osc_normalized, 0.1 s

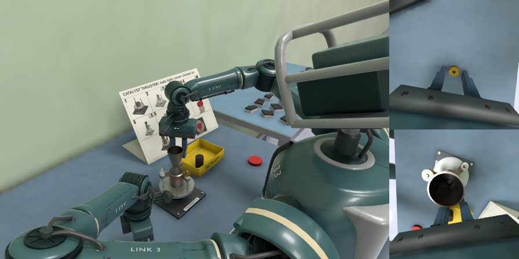R 485 -43 151, 0 1 -100, 86 50 0, 23. L 396 205 22, 1 0 -100, -87 49 0, 37. Base. Camera -29 497 672, 55 -67 -50, -77 -64 0

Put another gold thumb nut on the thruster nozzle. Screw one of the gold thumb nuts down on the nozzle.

[0.000, 0.000, -0.014, 0.000, 0.000, 0.000, 0.75, -0.001, 0.000, -0.012, 0.000, 0.000, 0.000, 0.33, 0.000, 0.000, 0.000]
